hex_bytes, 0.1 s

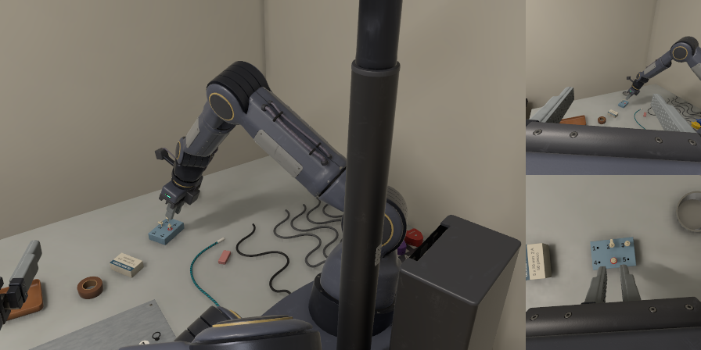R -262 797 1138, -36 91 22, 51 0 86, 18. L -340 385 474, -8 7 99, 100 5 8, 110. Base. Camera 885, -2 52 85, 100 3 0

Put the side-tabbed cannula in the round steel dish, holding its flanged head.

83E7FD859800800800D5F8028047FD800800800000800800800
